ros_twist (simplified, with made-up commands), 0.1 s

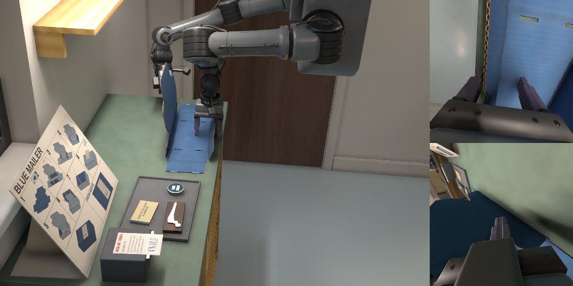R 533 -92 67, -24 78 -58, 17 -55 -81, 0. L 373 0 14, 3 0 -100, 100 0 3, 70. Base. Camera 223 1694 993, 6 -86 -51, -100 -9 3

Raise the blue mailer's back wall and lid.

right_twist: {linear: {x: 0.051, y: -0.122, z: -0.093}, angular: {x: -0.43, y: -0.07, z: -0.61}}
right_gripper: {position: 0.000}
left_twist: {linear: {x: 0.000, y: 0.000, z: 0.000}, angular: {x: 0.00, y: 0.00, z: 0.00}}
left_gripper: {position: 0.070}
cmd_vel: {linear: {x: 0.000, y: 0.000}, angular: {z: 0.00}}
